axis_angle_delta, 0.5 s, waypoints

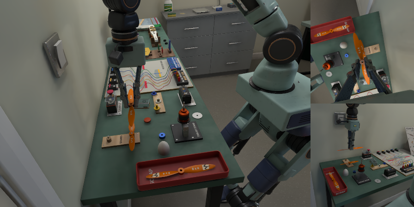R 548 27 163, 7 -1 -100, 99 -12 7, 17. Camera 567 540 494, -15 -81 -57, -97 23 -8

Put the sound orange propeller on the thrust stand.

position: -12.1 1.6 0.4; rotation: 0.25 0.97 0.01 0.7; gripper: 0.0
